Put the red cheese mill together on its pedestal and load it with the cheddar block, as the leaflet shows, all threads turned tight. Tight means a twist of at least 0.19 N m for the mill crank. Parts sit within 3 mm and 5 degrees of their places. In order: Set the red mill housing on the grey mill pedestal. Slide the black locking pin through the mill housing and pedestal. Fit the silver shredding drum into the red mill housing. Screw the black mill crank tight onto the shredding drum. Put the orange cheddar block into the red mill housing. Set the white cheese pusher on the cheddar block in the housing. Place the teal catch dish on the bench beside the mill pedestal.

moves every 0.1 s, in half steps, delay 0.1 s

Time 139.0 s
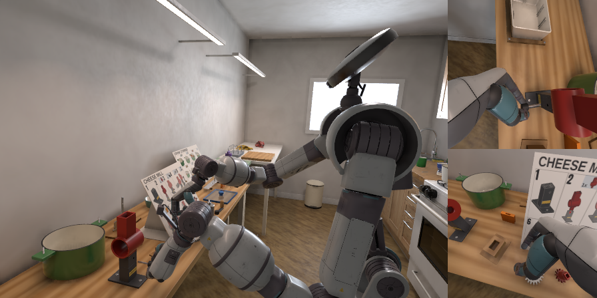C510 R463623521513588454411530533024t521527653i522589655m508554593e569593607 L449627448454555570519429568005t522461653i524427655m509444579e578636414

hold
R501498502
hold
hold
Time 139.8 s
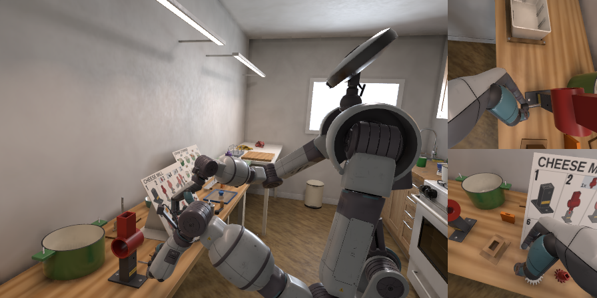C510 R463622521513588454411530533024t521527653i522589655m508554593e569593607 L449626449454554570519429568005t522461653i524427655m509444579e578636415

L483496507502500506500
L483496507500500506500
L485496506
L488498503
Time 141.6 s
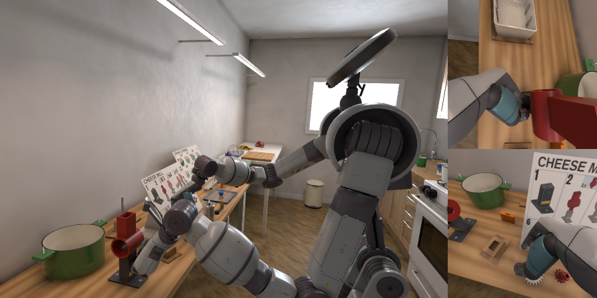C510 R463623521513588454411530533024t521527653i522589655m508554593e569593607 L436625453452552570522430567005t522461653i524427655m509444579e569634419

Lt502489497i501509497
L500500500t501496499i501503499
Lt500501500i500499500
hold
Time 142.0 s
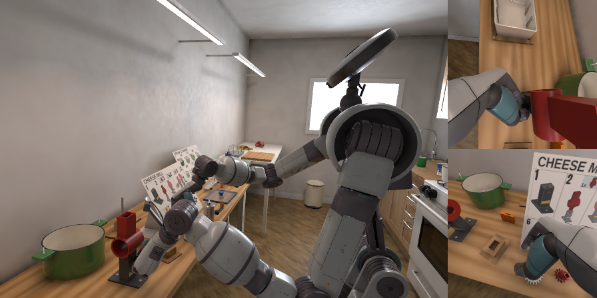C510 R463622521513588454411530533024t521527653i522589655m508554593e569593607 L436625453452552570522430567006t522461653i524426655m509444579e569634419

Lt500501500
Li500499500
Lt500503500i499497500
L504500499t501507500i499492500m500501503
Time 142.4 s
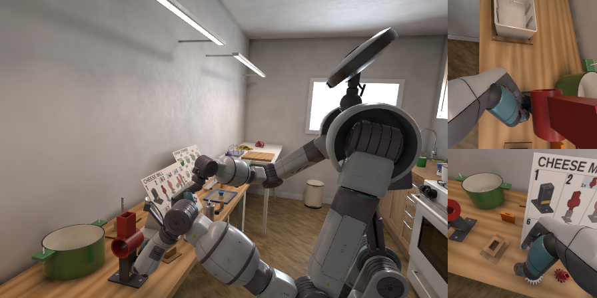C510 R463622521513588454411530533024t521527653i522589655m508554593e569593607 L436625453451552570522430567009t521463653i524424655m509444579e569634419

L520504490t500507500i499491500m500503505e519504486
L532510482t500503500m500501508e532508480
L520520475m500500508
L495526476m500499508
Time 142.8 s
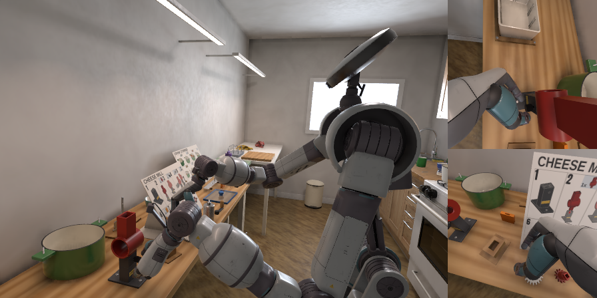C510 R463623521513588454411530533024t521527653i522589655m508554593e569593607 L441627450451552570522430567018t522470653i523415655m509447586e574636416

L482518487
L481510499
L488502503
hold
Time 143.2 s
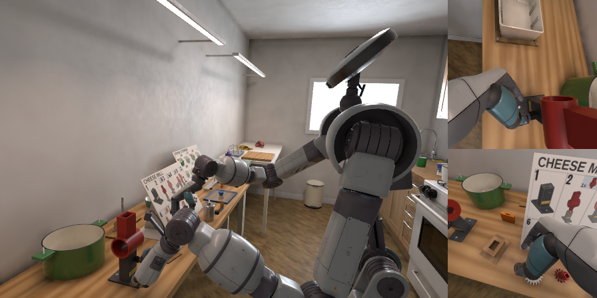C510 R463622521513588454411530533024t521527653i522589655m508554593e569593607 L438630448452552570522429567019t522469653i523415655m509446592e573635415

Lm500500501
hold
L498500501
hold
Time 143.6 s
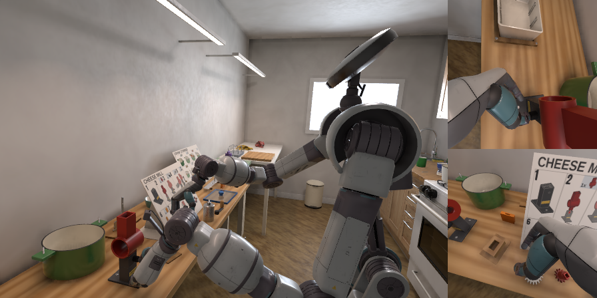C510 R463622521513588454411530533024t521527653i522589655m508554593e569593607 L437630448452552570522430567019t521469653i523415655m509446593e572635415

hold
L498500501
hold
hold
L496502501t502500500
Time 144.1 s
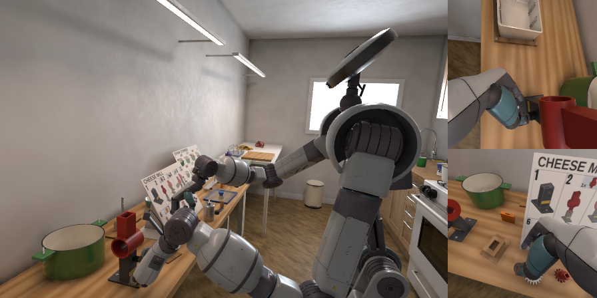C510 R463622521513588454411530533024t521527653i522589655m508554593e569593607 L437630448452552570522430567018t520469653i523415655m509446593e572635415

L492502502
Lt503500500
hold
Lt505500500
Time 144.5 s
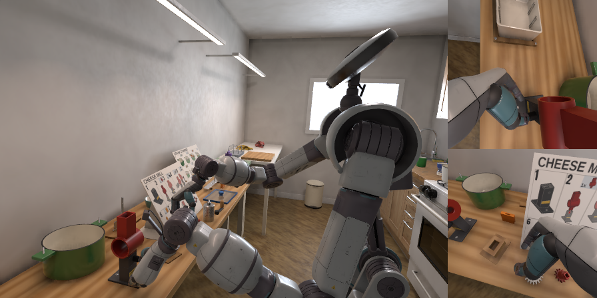C510 R463622521512588454411530533024t521527653i522589655m508554593e569593607 L437630448452552571523430567019t518470653i523415655m509446593e572635416

Lt506499500
L497500503
Rt500495501i500506501m500500505 Lt507499501
Rt500483503i500518502m499503523
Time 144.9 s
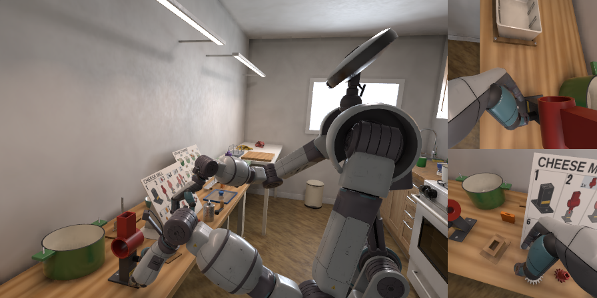C510 R463622521512588454411530533025t521527653i522589655m508554593e569593607 L437630448452552571523430567018t519469653i523415655m509446593e572635416

Rt500471502i502527501m498528550 Lt508500501
Rt501470499i503530498m497567553
Rt500477496i506521497m499562533 Lt508500500
Ri506512498m500540509 Lt509500500
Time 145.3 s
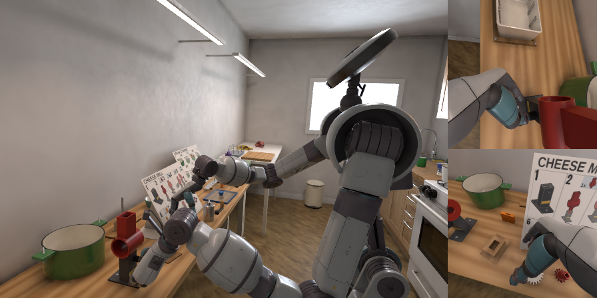C510 R463622521512588454411530533082t521499655i524618656m506583646e569593607 L437630448452552571523430567018t519469653i523415655m509446593e572635415

Rm500520500
hold
R499500502t500501500i500498500m500497499 L496500501t509500500
R504494515502502499500t500505502i500495501m500489500 L506494492
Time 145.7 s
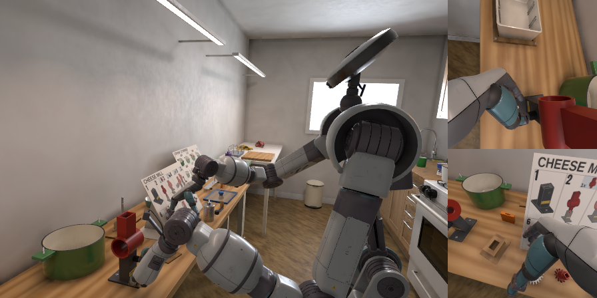C510 R463622521512588454411530533119t521487652i530629654m506629655e569593607 L437630448452552571523430567018t520469653i523415655m509446593e572635415

R513486530506504500500t500508501i500492500m500489500e511484524 L517488480t510501501
R521478544511504501500t500510501i500494499m500495500e516478535 L533480470500502500500
R526474553511504503500t500511501i500495499m500495500e519476538 L546472466497506505500t499500500
R528474559513506502500t500508500i500499499m500496500 L557460473488520516500t493500500
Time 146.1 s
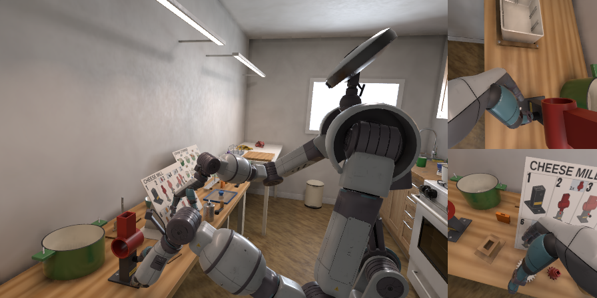C510 R465619527511590458411528536104t521494653i529618655m506617655e571590611 L440627445452552571523430567019t529470654i523415655m509446593e574635413

R528470559513506500500i500497500 L559444495479532527500t493500500
R527470557513506500500t500496499i500501500m500499500 L553438524474540533500t495500500e544488429
R526474559513504500500t500499500i500495500m500498500 L541438548474542533500e528486438
R526474559513504500500t500501500i501500500m500499500 L531438562474540533500e510484449
